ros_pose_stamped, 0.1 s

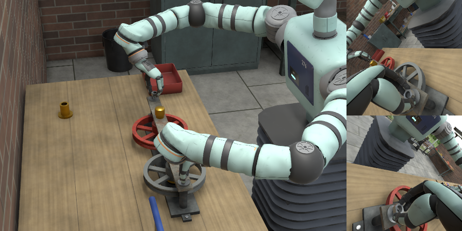R 515 -220 122, 0 0 -100, -62 79 0, 14, tips 13 26 105, 18 54 105, 3 52 105. L 513 224 117, 0 0 -100, 35 94 0, 17, tips 13 -25 104, 18 -55 105, 3 -53 105. Base. Camera 760 1247 970, -18 -83 -53, -98 21 0
right_pose: {position: {x: 0.5145, y: -0.2204, z: 0.1216}, orientation: {x: 0.327, y: -0.945, z: 0.000, w: 0.001}}
right_gripper: {position: 0.0145}
right_thumb: {thumb_x: 0.0128, thumb_y: 0.0260, thumb_z: 0.1046}
right_index: {index_x: 0.0180, index_y: 0.0537, index_z: 0.1055}
right_middle: {middle_x: 0.0032, middle_y: 0.0524, middle_z: 0.1046}
left_pose: {position: {x: 0.5135, y: 0.2237, z: 0.1169}, orientation: {x: -0.177, y: -0.984, z: 0.000, w: 0.002}}
left_gripper: {position: 0.0166}
left_thumb: {thumb_x: 0.0132, thumb_y: -0.0245, thumb_z: 0.1041}
left_index: {index_x: 0.0175, index_y: -0.0546, index_z: 0.1052}
left_middle: {middle_x: 0.0034, middle_y: -0.0527, middle_z: 0.1053}
base: {forward: 0.0000, left: 0.0000, turn_left: 0.000}

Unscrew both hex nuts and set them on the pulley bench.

right_pose: {position: {x: 0.5144, y: -0.2205, z: 0.1216}, orientation: {x: 0.327, y: -0.945, z: 0.000, w: 0.001}}
right_gripper: {position: 0.0000}
right_thumb: {thumb_x: 0.0138, thumb_y: 0.0309, thumb_z: 0.1036}
right_index: {index_x: 0.0176, index_y: 0.0488, index_z: 0.1043}
right_middle: {middle_x: 0.0032, middle_y: 0.0520, middle_z: 0.1046}
left_pose: {position: {x: 0.5135, y: 0.2230, z: 0.1173}, orientation: {x: -0.120, y: -0.993, z: 0.000, w: 0.003}}
left_gripper: {position: 0.0000}
left_thumb: {thumb_x: 0.0157, thumb_y: -0.0502, thumb_z: 0.0931}
left_index: {index_x: 0.0166, index_y: -0.0363, index_z: 0.0977}
left_middle: {middle_x: 0.0034, middle_y: -0.0427, middle_z: 0.1007}
base: {forward: 0.0001, left: 0.0001, turn_left: 0.000}
